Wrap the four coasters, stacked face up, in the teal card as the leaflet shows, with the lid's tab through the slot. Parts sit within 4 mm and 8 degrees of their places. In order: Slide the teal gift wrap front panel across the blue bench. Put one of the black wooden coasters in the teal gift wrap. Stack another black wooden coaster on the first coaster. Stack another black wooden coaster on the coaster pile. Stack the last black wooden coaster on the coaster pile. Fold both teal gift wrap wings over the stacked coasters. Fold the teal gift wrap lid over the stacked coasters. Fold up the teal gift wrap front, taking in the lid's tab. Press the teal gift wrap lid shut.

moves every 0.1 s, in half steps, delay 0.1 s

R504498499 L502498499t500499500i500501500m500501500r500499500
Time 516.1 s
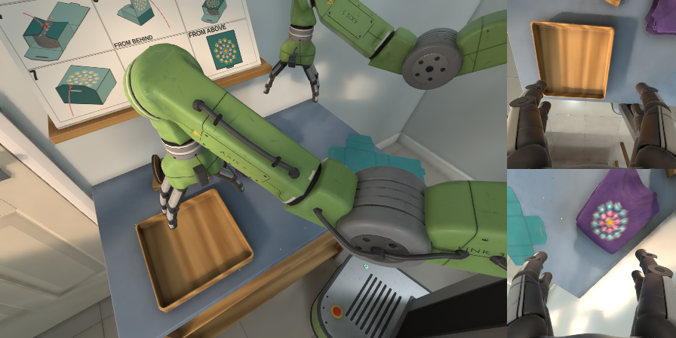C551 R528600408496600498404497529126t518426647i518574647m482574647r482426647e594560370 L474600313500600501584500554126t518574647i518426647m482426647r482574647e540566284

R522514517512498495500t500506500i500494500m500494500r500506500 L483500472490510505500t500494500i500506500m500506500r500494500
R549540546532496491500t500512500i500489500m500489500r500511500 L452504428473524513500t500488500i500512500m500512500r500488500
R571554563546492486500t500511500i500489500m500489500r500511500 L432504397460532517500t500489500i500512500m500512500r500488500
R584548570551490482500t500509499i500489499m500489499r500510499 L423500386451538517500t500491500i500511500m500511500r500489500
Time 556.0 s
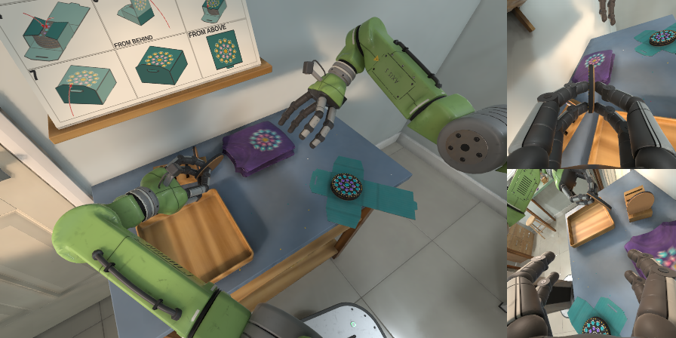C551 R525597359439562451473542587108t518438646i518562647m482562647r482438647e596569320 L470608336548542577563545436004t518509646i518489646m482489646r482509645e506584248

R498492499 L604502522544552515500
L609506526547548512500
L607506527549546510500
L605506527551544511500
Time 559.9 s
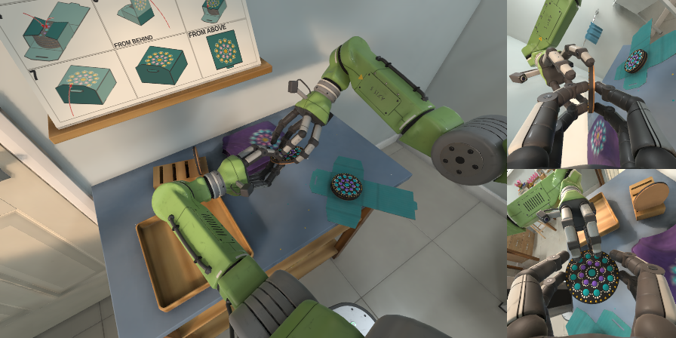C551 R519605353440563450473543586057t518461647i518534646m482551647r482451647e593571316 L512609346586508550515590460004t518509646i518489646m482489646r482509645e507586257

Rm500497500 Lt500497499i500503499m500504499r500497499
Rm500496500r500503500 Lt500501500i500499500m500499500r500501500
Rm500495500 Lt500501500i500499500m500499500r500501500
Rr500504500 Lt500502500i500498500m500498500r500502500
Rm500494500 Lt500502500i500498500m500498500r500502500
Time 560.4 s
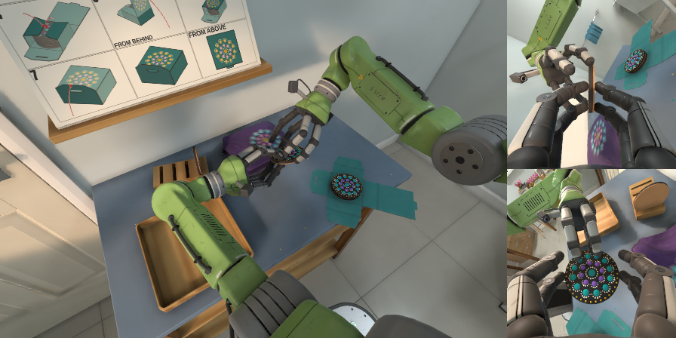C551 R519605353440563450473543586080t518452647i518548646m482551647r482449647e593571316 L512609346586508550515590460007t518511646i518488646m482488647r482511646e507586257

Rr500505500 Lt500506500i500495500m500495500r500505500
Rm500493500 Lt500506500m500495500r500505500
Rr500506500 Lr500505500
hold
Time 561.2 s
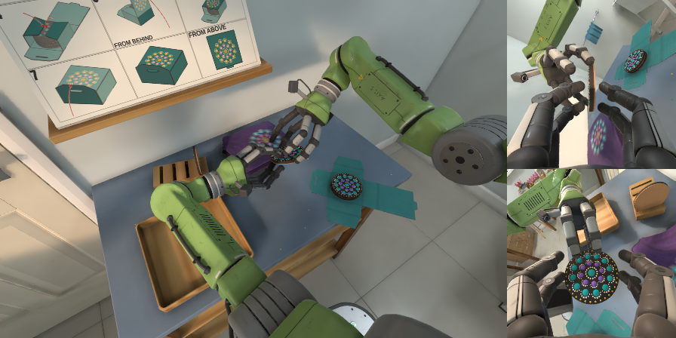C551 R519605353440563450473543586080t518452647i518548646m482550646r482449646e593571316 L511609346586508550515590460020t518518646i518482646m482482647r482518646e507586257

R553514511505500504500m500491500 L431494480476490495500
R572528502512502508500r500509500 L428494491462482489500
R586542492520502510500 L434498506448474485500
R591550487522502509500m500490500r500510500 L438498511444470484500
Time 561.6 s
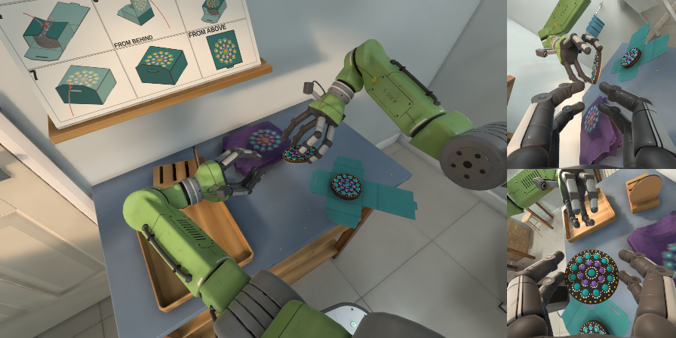C551 R530609356438564454473537589080t518452647i518548646m482550646r482449646e599575313 L498609343582514555522582447020t518518646i518482646m482482647r482518646e502584257

R591550487524502509500 L436498512445468482500
R592550485524502509500e527522464 L436502512447464480500e484496504
R591550487522502509500m500489500r500511500 L433506514450462479500e485498502
R589550487524502509500 L433512514450460477500
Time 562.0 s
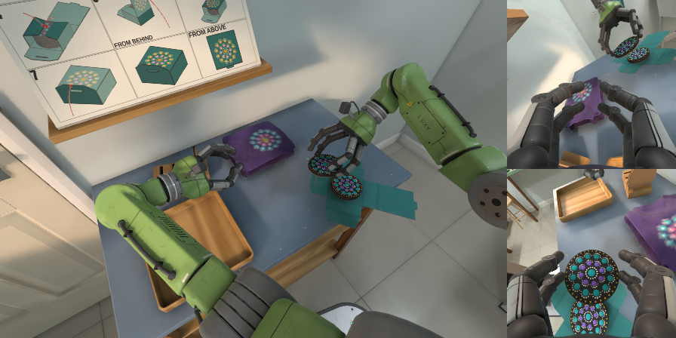C551 R549620353433566466472519594080t518452647i518548646m482550646r482450646e610584300 L484609346571528565546551427020t518518646i518482646m482482647r482518646e499582257

R586550485523502507500 L436516512453458476500
R567536491517502505500m500488500r500512500 L438520513455456476500
R544524492512502503500 L438526513457454477500
R521512498 L435530514461452476500
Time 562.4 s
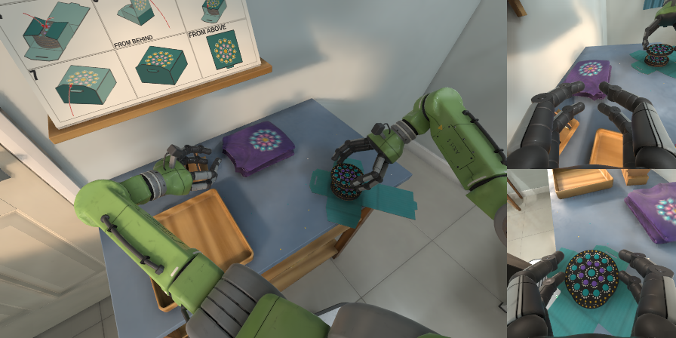C551 R566630351428566478473503596080t518452647i518548646m482550646r482450646e617589288 L469614349557540572573514434020t518518646i518482646m482482647r482518646e495580259

R507504498m500487500 L433534514464452475500
Rr500513501 L435534514466450473500
L440532514470450475500
L456524508478460481500
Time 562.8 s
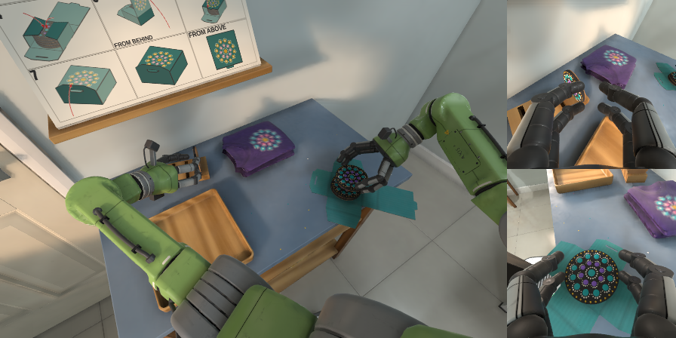C551 R568631351428567480474500597080t518452647i518548646m482550646r482450646e617589287 L454621353540551576591483463020t518518646i518482646m482482647r482518646e491578261

Rm500486500r500514500 L474516505486474490500
L489506503493486496500
L498502501
Rr500515499 L501500498
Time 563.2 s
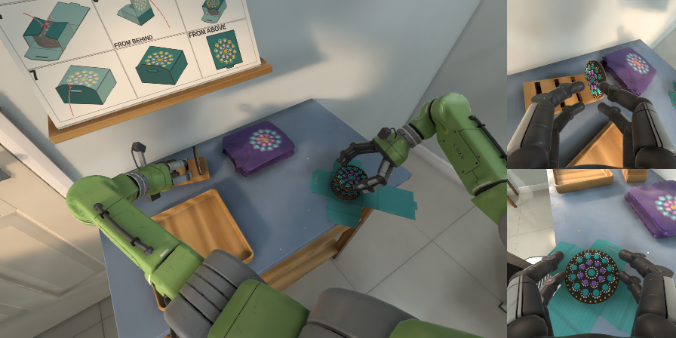C551 R568631351428567480474500596080t518452647i518548646m482550646r482450647e617589286 L447625354530556577594470485020t518518646i518482646m482482647r482518646e490577262

Rm500485500 L501498498500500500500
hold
Rr500515499 L502498499
Rm500484499 L504500499499498502500
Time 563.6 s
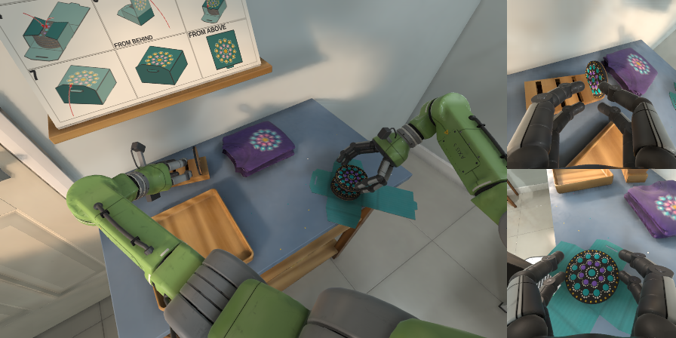C551 R568631351428567480474500596080t518452647i518548646m482550646r482450647e617589287 L446625354530557577594470486020t518518646i518482646m482482647r482518646e490577262

L512498501498492508500
Rm500483499 L522498502496482513500
Rr500516499 L538498507493468523500
R502500499 L550498513491458531500
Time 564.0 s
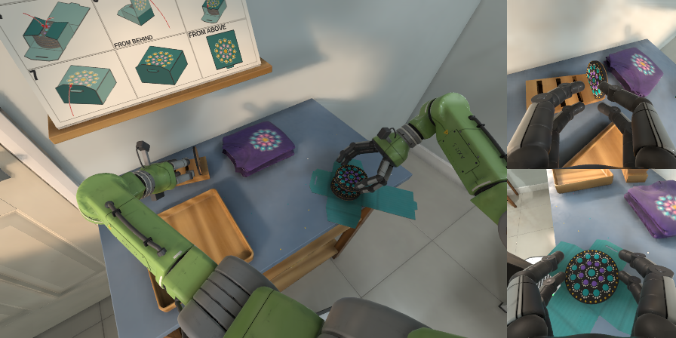C551 R568631351428567480474500596080t518452647i518548646m482550646r482450646e617589287 L448625355522559578596474492020t518518646i518482646m482482647r482518646e495580259

R504510499501500502500 L551500517492456535500
R504522499501500504500m500483499r500517499 L541506523495462532500
R502530499498500506500 L523514528498476520500
R500530500m500482499 L506520529
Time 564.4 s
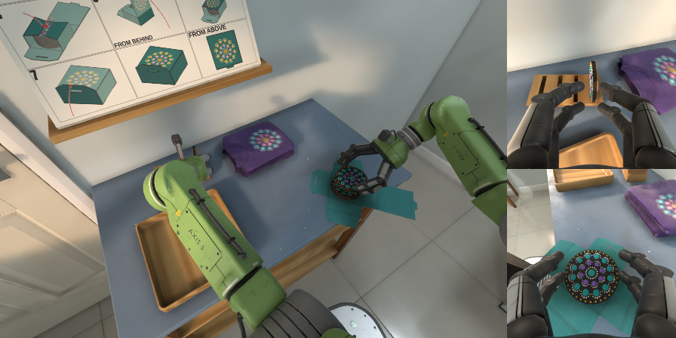C551 R569633351427566480474500596080t518452647i518548646m482550646r482450646e618589287 L457626358485565575598497522020t518518646i518482646m482482647r482518646e513585251

R498522499499500502500r500518499 L495520524
R499510498t500496500i500504500m500485500r500515500 L496512513t500498500i500502500m500503500r500499500
R501502496t500491499i500509500m500491501r500508501 L499506504t500496500i500504500m500505500r500497500
Rt500490500i500510500m500495502r500505502 Lt500496500
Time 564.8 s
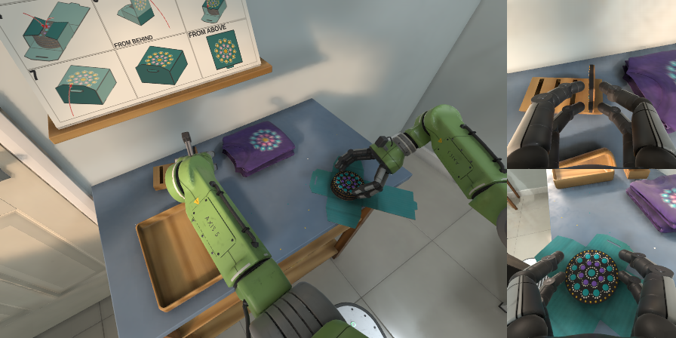C551 R568638352426564479473500596082t518451647i518549646m482550646r482450646e618589288 L457630364480565574597500526020t518518646i518482646m482482647r482518646e513585254

Rm500496502r500503502 Lt500496500i500504500m500505500r500497500
Rm500498502r500502502 Lt500496500i500504500m500505500r500497500
Rm500499501r500501501 Lt500496500i500504500r500497500
Rm500500501r500499500 Li500504501r500497501
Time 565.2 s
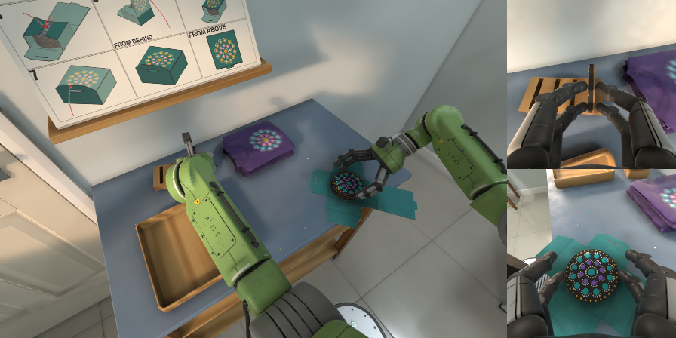C551 R569638351426564480473500596101t518441647i518558647m482551648r482449648e618589287 L457630364480564574597500526010t518512646i518487646m482488647r482515646e513585254

Rm500502500r500498500 Lt500501500i500503500m500500499r500497500
Rm500503499r500497499 Lt500499499i500501499m500502499r500499500
Rm500505498r500495499 L502498499t500494498i500507497m500508497r500494498
Rm500506498r500494499 Lt500489496i500512494m500514494r500489495
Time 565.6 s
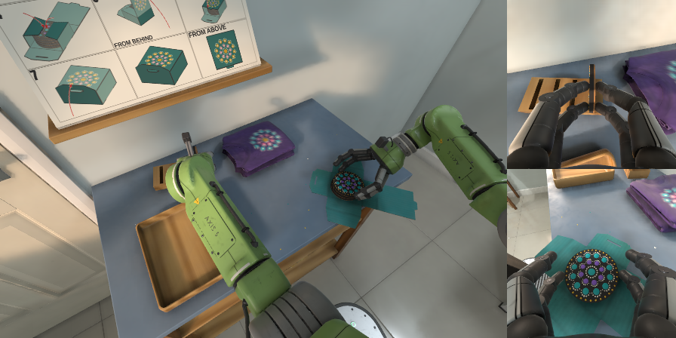C551 R569638351426564480473500596101t518441647i518558647m482553648r482447648e618589287 L457630364480564574597500526007t518512647i518489647m482489646r482512647e513585254

Lt500488495i500516493m500517493r500485493
R502496499t500499500i500502500m500504499r500496499 L501496498
R504484499t500497500i500504500m500504500r500496499 L501486498r500487494
R502468501i500503500 L501470496500502500500
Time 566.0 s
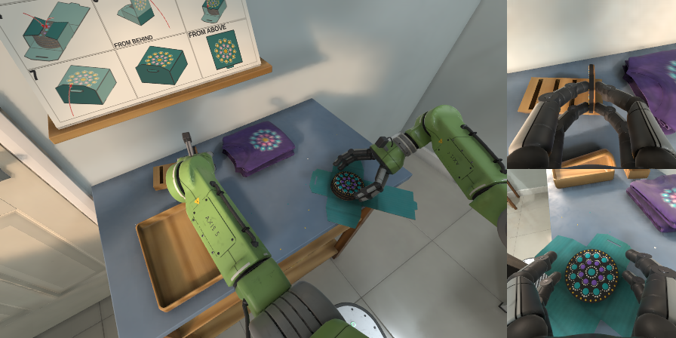C551 R569638351426564480473500596102t518441647i518559647m482558647r482441647e618589287 L457630364480564574597500526004t518510646i518490646m482491646r482511646e513585254

R484446504494498498500 L496452493501510502500
R460430509487498496500m500501500 L494442486502522507500
R435424514481498494500 L511452482503540511500
R421430514479498494500 L535472481506556514500
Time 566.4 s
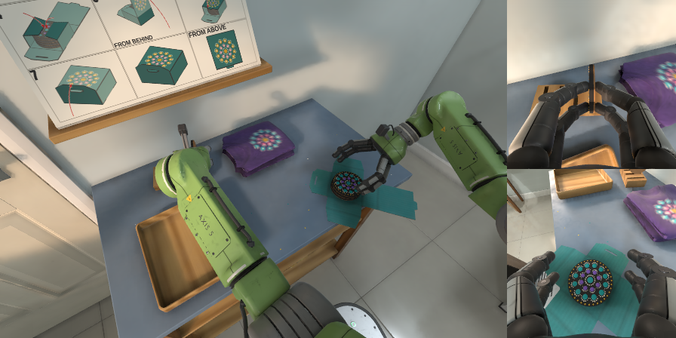C551 R565628352427564476473505596107t518438647i518561647m482562647r482439646e617588290 L456622363484563576598502518004t518510646i518490646m482491646r482511646e512584253

R412432516478496491500 L550484479510564517500
R412432516478496491500 L556486479513564518500
R414430515478498491500 L562488481517564520500
R417432513479498492500 L562488481522562519500
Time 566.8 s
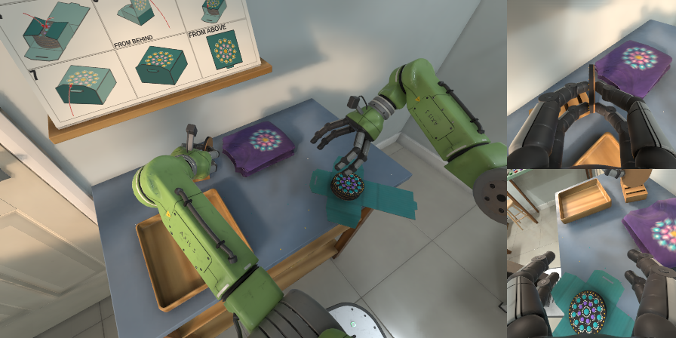C551 R547614356432564464472522593108t518438647i518561647m482562647r482438646e609581304 L466617359510558581596515477004t519510646i518490646m482491646r482511646e512584251

R417432513480498490500 L563490479526562518500
R421434514480498490500 L564490479528560517500
R439450509486500492500 L564490481532558518500
R461466505491500495500 L565492484537556517500
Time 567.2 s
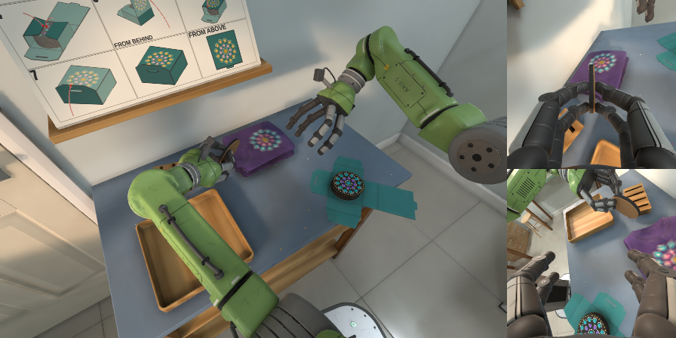C551 R529600359438562453472539588108t518438647i518561647m482562647r482438646e598569317 L480614355538548579575535443004t519510646i518490646m482491646r482511646e511585250

R483482501 L568492482541554516500
L568492482542552514500
L568490482546550513500
L565490484549548512500
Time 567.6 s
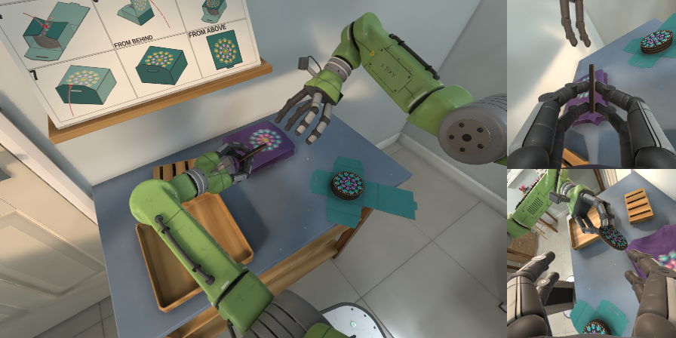C551 R524595360439562450473543586108t518438647i518561647m482562647r482438646e594564321 L494612351562532571544561434004t519510646i518490646m482491646r482511646e510586252

L566494482550546508500
R501500498 L563494485550540506500
L550494487540530505500
L534494491526520503500
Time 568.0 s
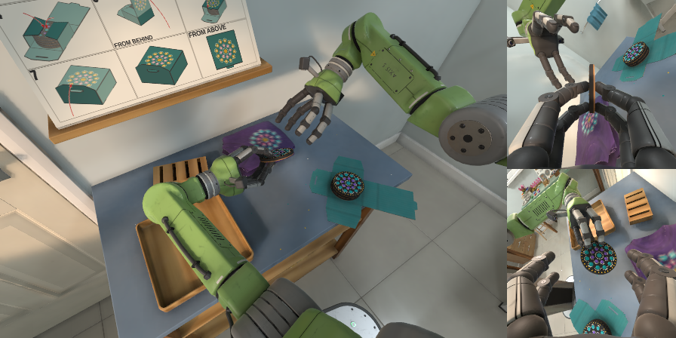C551 R524595360439562450473543586108t518438647i518561647m482562647r482438646e594565321 L508610348581515557520584450004t519510646i518490646m482491646r482511646e508586255

L516496494513510500500
L507498496504504499500
hold
hold
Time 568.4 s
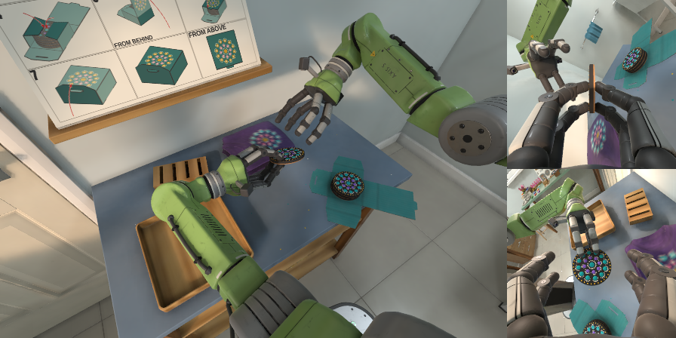C551 R524595360439562450473543586108t518438647i518561647m482562647r482438646e594565321 L512609346586509551515590459004t519510646i518490646m482491646r482511646e507586257

hold
R498508493498500499500
R491518487t500503500i500497500m500497500r500503500
R485530479498500499500i500496501m500496501r500505501
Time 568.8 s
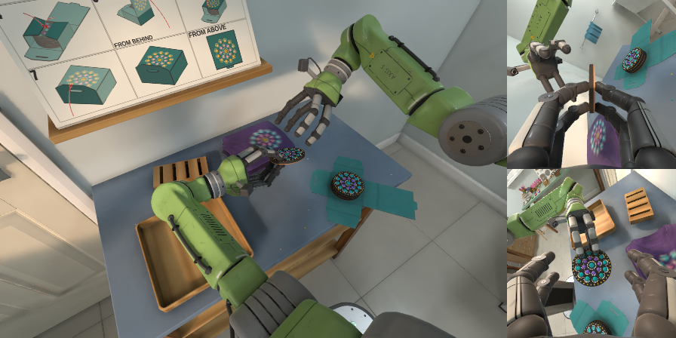C551 R523597359439561450473544586107t518438647i518561647m482562647r482439646e594565320 L512610346586509551514590459004t519510646i518490646m482491646r482511646e507586257

R483538474496500499500t500507501i500490502m500490502r500511502
R483536474t500499500i500499500m500499500r500502500
R487526480t500503500i500494500m500494500r500507500
R494516486t500498499i500503499m500503499r500496499
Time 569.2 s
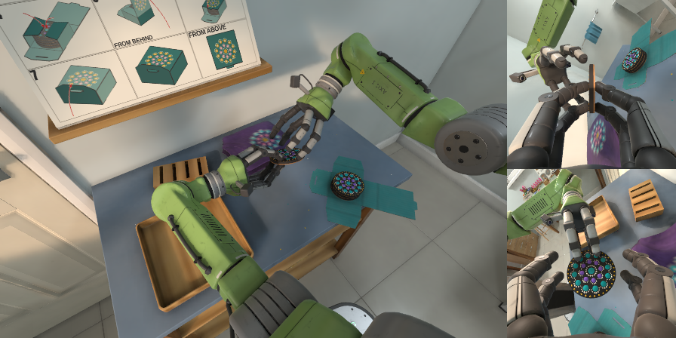C551 R519604354440561448473546585098t518442647i518556648m482556648r482445647e593567318 L512610346586509551514590459004t519510646i518490646m482491646r482511646e507586257

R496508491t500502500i500497500m500497500r500503500
Rt500507500i500490500m500490500r500510500
Rt500505500i500497500m500497500r500504500
Rt500505499i500497499m500497499r500498499
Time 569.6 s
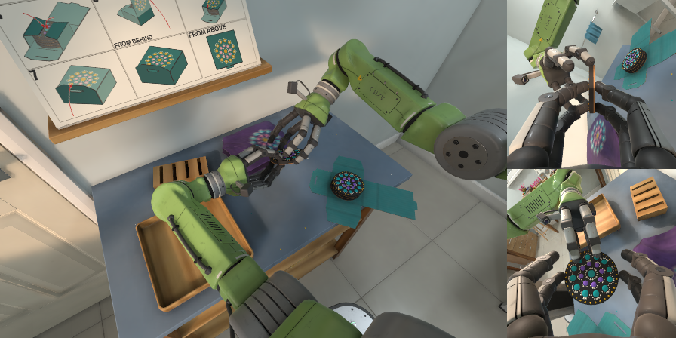C551 R518606353440561449473545585087t518447647i518550647m482551647r482449647e593569317 L512610346586509551514590459004t519510646i518490646m482491646r482511646e507586257

Ri500500499m500502499
Rt500502500 L502498499
Rt500499500i500498500m500497500r500503500 Li500516492m500515493r500487494
Rt500505500i500490500m500488500r500512500
Rt500511500i500483499m500481500r500519500
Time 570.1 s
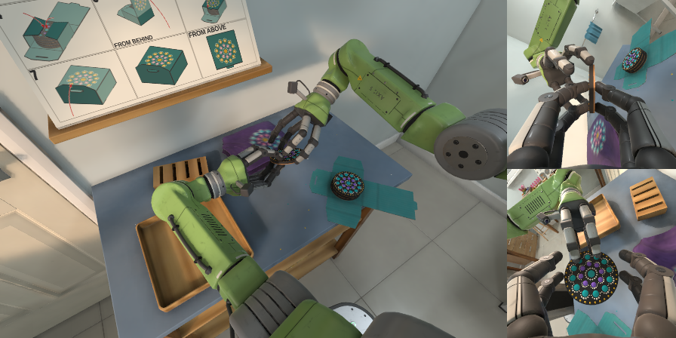C551 R518606353439561449474545585083t518450646i518549646m482552646r482447646e593569317 L512610346586509551515590459004t519510646i518490646m482491646r482511646e507586257

Rt500512500i500482499m500480499r500521500
Rt500497500i500508500m500499500r500503500 Lt500492496i500512494m500511495r500490496
Rm500499500 Lt500497499i500504499m500504499r500497499
Rm500498500r500503500 Lt500501500i500499500m500499500r500501500
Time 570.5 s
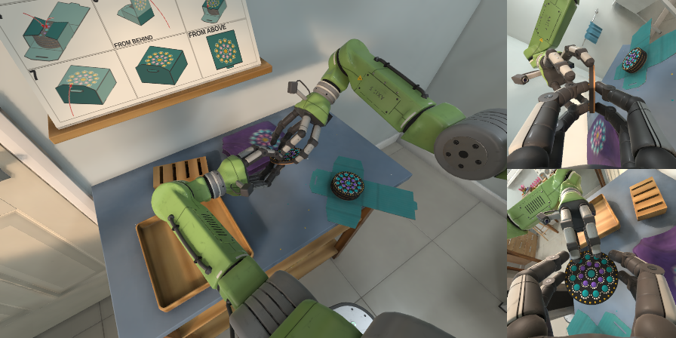C551 R518606353439561449474545585059t518459646i518534646m482550647r482449646e593569317 L512610346586509551514590459004t519510646i518490646m482491646r482511646e507586257

Rr500504500 Lt500501500i500499500m500499500r500501500
Rm500496500r500505501 Lt500502500i500498500m500498500r500501500
Lt500502500i500498500m500498500r500502500
Rm500495500r500506500 Lt500506500i500495500m500493500r500506500
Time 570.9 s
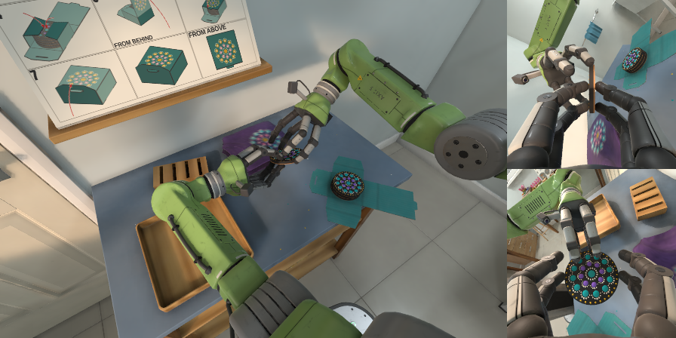C551 R518606353439561449474545585081t518451646i518548646m482551646r482449646e593569317 L512610346586509551515590459008t519512646i518488646m482489647r482513646e507586257

Rr500506500 Li500495500m500493500
Rm500494500r500506500 Lr500503500
Rm500493500r500506500 Li500497500
R504500499r500507500 L499498498
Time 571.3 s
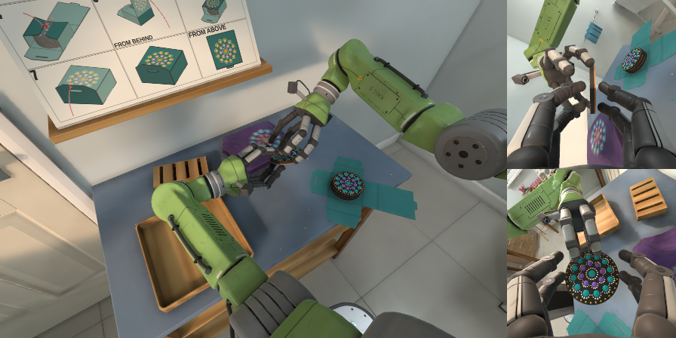C551 R518606353439561449474545585081t518451646i518548646m482551646r482450646e593569317 L512610346586509551515590459018t519518646i518483646m482483647r482518646e507586257

R510500503m500492500 L488498490
R519500506 L476496483498500499500t500498500i500503500m500503500r500498500
R535504510504500501500m500491500r500508500 L468496474485500500500t500499500i500502500m500503500
R551512511508500502500m500491501 L469498470468502501500t500495499i500508498m500508498r500493498
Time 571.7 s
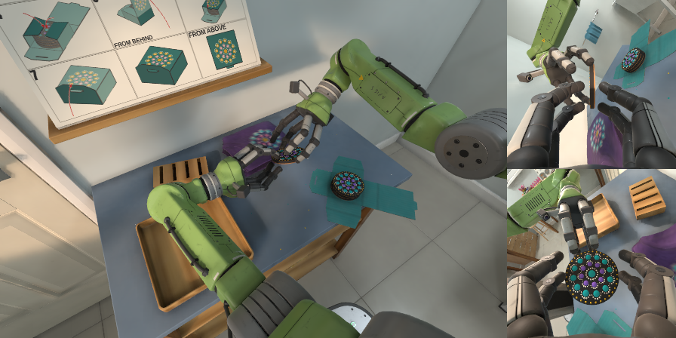C551 R520606354439561449474545585081t518451646i518548646m482551646r482450646e593569317 L509609345586509551515590459020t519518646i518482646m482482647r482518646e506586257

R572524502513502506500m500490501e541536474 L488502476449502502500t500497500i500503500m500502500r500497500
R588538492521502508500r500509500e552554451 L509502484439500503500t500497499i500505499m500505498r500496499
R594546486524502509500 L522504490434498504500t500500501i500499501m500499501r500501501
R594544486526502510500m500489500 L524506490434494506500t500498499i500503499m500504499r500498499
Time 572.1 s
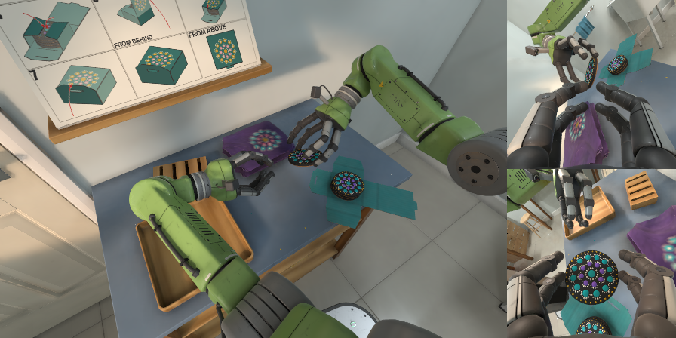C551 R534612355436563456473536590081t518451646i518548646m482551647r482450646e602576311 L506610340586526544514572432010t519514646i518487646m482487646r482513646e506584256

R594544486526500510500r500510500 L522506490435490508500t500494498i500508497m500508497r500492497
R591546487526500510500m500488500 L519506491435488510500t500501501i500498501m500498501r500501501
R589544487525502507500 L519506491436484511500
R585544487523502507500r500511500 L517508490440482512500
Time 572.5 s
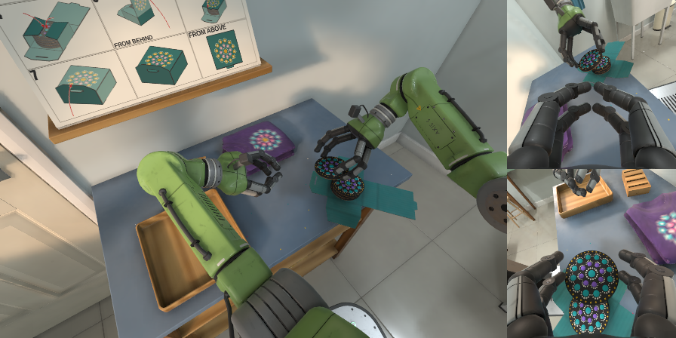C551 R553621353431566469472515595081t518451646i518548646m482551647r482450646e612585297 L510613338581549532517533407002t519510645i518492644m482492644r482509644e508582258

R565532490520500504500m500487500 L514504494455484510500t500501500
R542520493512500501500 L510502495473490507500
R522510496506500500500r500512500 L505502497486496504500
L501500498
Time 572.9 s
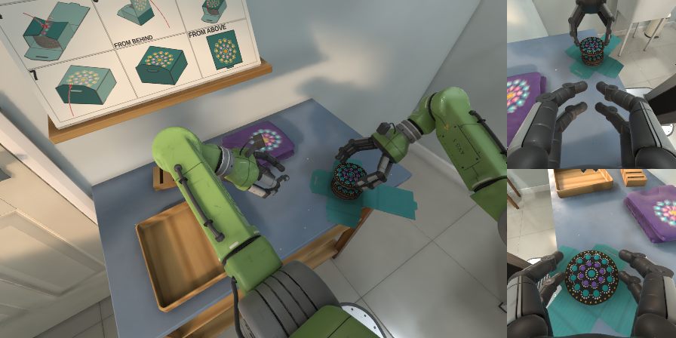C551 R567628351428567480473501596081t518451646i518548646m482550647r482450646e617588287 L513614336574563522526502403012t519514647i518486647m482486647r482514646e510579259

R501500498m500486499
Rr500513500
Rm500486499
L503498497500498500500
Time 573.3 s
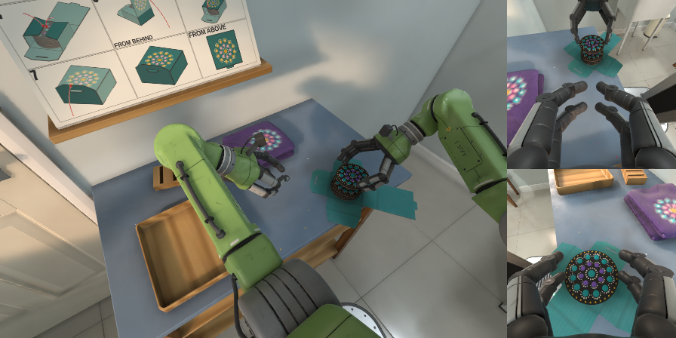C551 R568629351429567480473500596081t518451646i518548646m482550646r482450646e617589287 L513614336574564520526500404012t519514646i518486647m482486647r482514646e510579259

Rm500485499r500514500
L501500498500500500500
Rm500485500r500515500
Rm500485500
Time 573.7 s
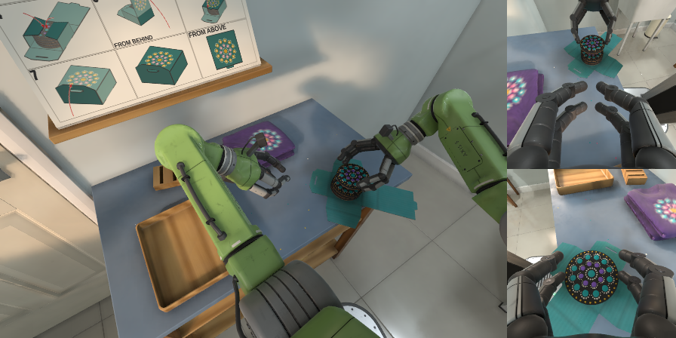C551 R568629351429567480473500596081t518451646i518548646m482550646r482450646e617588287 L514614336574564521527500404012t519514646i518486647m482486647r482514646e510579259

L501498498
Rm500484500r500516500
hold
R499498498
Rr500517500
Rm500483500
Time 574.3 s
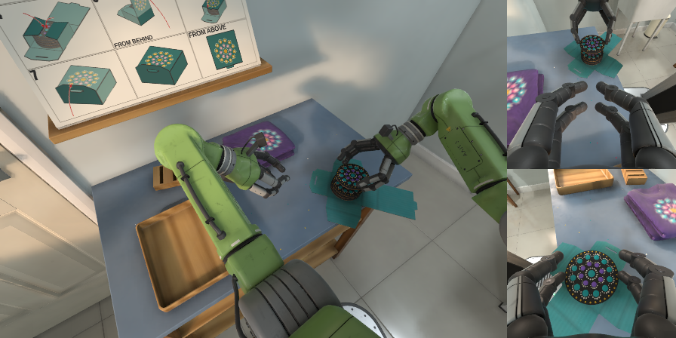C551 R568629351429567480473500596081t518451646i518548646m482550646r482450646e617588287 L513614336574564521527500404012t519514646i518486647m482486647r482514646e510579259

hold
Rr500517500
R501504498
R501516498m500482499r500518499
R501526498
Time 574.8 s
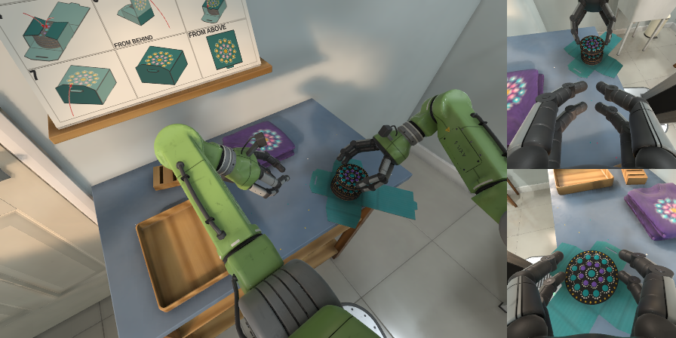C551 R568630351429567480473500596081t518451646i518548646m482550647r482450647e617589287 L513614336574564521527500404012t519514646i518486647m482486647r482514646e510579259

R501528498
R500522500m500481499r500519499
R501514498
R501506498t500494500i500507500m500488500r500512500
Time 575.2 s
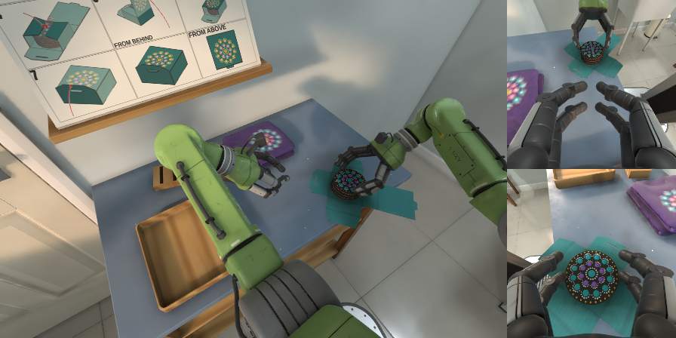C551 R568635351428567480473500596081t518451646i518548646m482550647r482450647e617589287 L513614336574564521527500404012t519514646i518486647m482486647r482514646e510579259

Rt500490500i500511500m500493502r500507502
Rm500495502r500505502
Rm500496502r500504502
Rm500497501r500502501
